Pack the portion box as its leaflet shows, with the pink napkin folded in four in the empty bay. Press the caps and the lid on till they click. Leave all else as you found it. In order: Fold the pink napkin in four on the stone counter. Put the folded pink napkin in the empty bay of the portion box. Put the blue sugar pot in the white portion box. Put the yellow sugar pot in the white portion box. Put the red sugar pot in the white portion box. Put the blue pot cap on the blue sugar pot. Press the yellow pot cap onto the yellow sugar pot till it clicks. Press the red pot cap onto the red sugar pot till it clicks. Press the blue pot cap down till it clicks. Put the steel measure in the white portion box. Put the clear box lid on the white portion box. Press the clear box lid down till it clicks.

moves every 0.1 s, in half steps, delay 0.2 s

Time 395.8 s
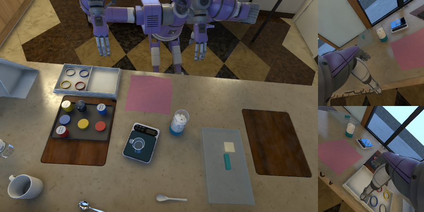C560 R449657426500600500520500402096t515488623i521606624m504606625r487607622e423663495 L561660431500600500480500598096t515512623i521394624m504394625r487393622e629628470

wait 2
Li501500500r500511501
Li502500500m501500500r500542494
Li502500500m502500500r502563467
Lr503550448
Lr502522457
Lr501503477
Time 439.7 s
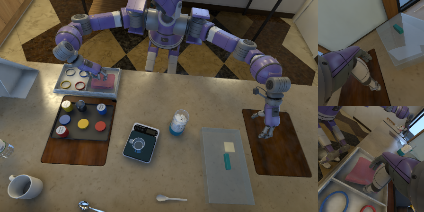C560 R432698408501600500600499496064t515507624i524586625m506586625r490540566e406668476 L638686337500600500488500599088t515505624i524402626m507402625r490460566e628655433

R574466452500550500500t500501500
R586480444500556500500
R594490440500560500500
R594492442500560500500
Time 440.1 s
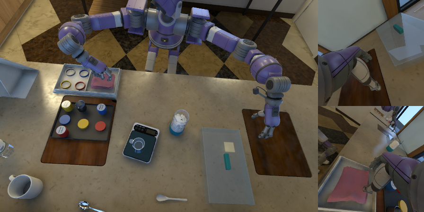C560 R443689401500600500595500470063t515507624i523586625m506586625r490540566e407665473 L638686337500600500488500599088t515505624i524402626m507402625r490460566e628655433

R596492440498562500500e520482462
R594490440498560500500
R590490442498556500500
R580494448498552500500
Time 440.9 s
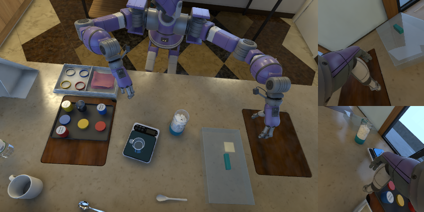C560 R478685379501600500548500412063t515508624i523586625m506586625r490540566e418659454 L638686337500600500488500599088t515505624i524402626m507402625r490460566e628655433

hold
hold
B501500499
B509498493
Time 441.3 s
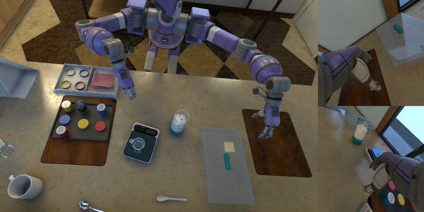C560 R479685378501600500546500411063t515508624i523586625m506586625r490540566e419659453 L638686337500600500488500599088t515505624i524402626m507402625r490460566e628655433

R500500498 B523495481
B539490468
B550488460
R496504496500500500500 B553487457
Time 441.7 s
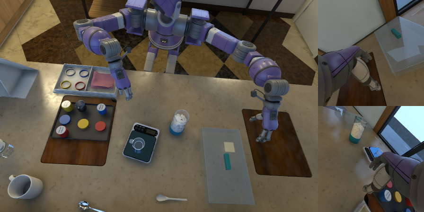C560 R473685375500600499543499410063t515508624i523586625m506586625r490540566e417659452 L631686329500600499491501600088t515505624i524402626m507402625r490460566e625655427

B547488462
B535491471
B519495484
hold
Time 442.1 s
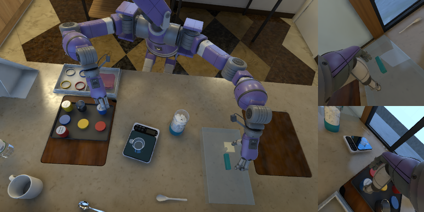C560 R448686362500600500532499405063t515508624i523586625m506586625r490540566e402659446 L599687298500600500502500600088t515505624i524402626m507402625r490460566e606655398

hold
hold
hold
hold
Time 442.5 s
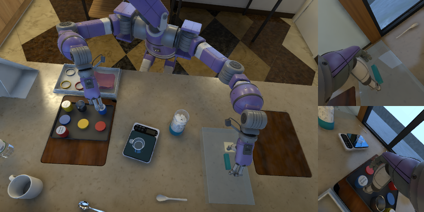C560 R445685362500600499531499405063t515508624i523586625m506586625r490540566e398659445 L595686295500600500504500600088t515505624i524402626m507402625r490460566e601655391

hold
hold
R502520498
R504538496
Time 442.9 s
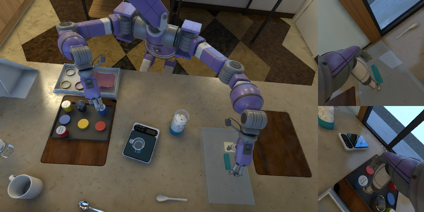C560 R444685362500600499531499405063t515508624i523586625m506586625r490540566e398659445 L595686295500600500504500600088t515505624i524402626m507402625r490460566e601655392

R504542496502500500500
R504532496
R502520498
hold
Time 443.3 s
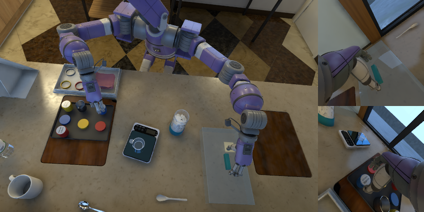C560 R445692361500600500531500405063t515508624i523586625m506586625r490540566e398662445 L595686295500600500504500600088t515505624i524402626m507402625r490460566e601655391

hold
hold
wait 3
R498520500t500501500
R498538498t500510500i500496500m500496500r500500499
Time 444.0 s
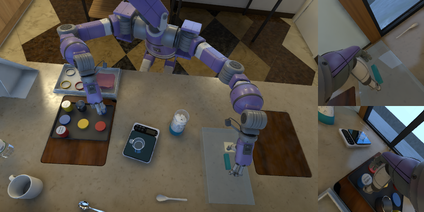C560 R445693361500600500531500405063t515508624i523586625m506586625r490540566e398663445 L595686295500600500504500600088t515505624i524402626m507402625r490460566e601655391

R498544498t500503500i500498500m500498500r500501500
R500534498t500507500i500497500m500497500
R500522500t500498500
hold
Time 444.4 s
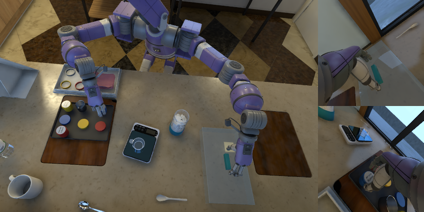C560 R445700361500600500531500405055t515513624i523583625m506584625r490540566e397665445 L595686295500600500504500600088t515505624i524402626m507402625r490460566e601655391

Rr500499500
hold
Rt500503500i500498500m500497500
Rt500505500i500495500m500495500
R500502500t500505500m500495500
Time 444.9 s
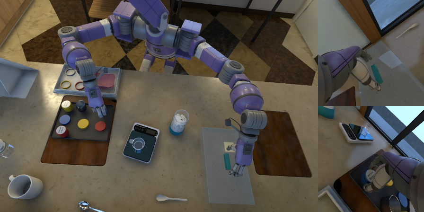C560 R445702361500600500531500405055t515512624i523582626m506582625r490540566e397667446 L595686295500600500504500600088t515505624i524402626m507402625r490460566e601655391

Rt500504500i500495500m500495500
Rt500504500i500495500m500495500
Ri500495500m500495500
Rt500499500i500499500m500499500
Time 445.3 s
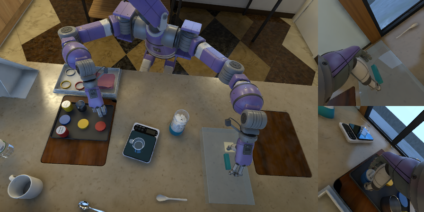C560 R445702361500600500531500405044t515517624i523576626m506576625r490540566e397667446 L595686295500600500504500600088t515505624i524402626m507402625r490460566e601655391

Rt500507499i500498499m500498499r500500499
R500494500t501514498i500495499m500495498r500500497
R500468500t501519497i499492499m500492498
R498436502t501517497i499492499r500500497e502466498
R488418520500502500500t501517497i499490499m500490498r500500497
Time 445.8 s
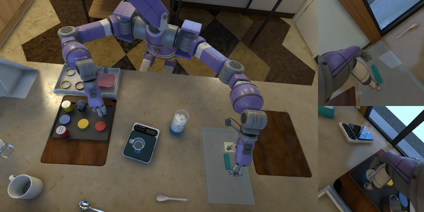C560 R445701361500600500531500405041t515518624i524574625m506575625r490540564e397666446 L595686295500600500504500600088t515505624i524402626m507402625r490460566e601655391

R474418544500504500500i499490498r500500497
R458448572500506500500r500500497
R446480590500508500500i499491498r500501497
R440500600500508500500
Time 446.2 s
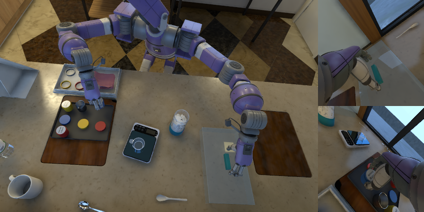C560 R442688365500600500529500404040t515519624i524574626m506574625r490540561e396660448 L595686295500600500504500600088t515505624i524402626m507402625r490460566e601655391

R436502604502508500500
R438500602502508500500t501518496m499492497r500501498
R438502602502508500500
R440502600502508500500
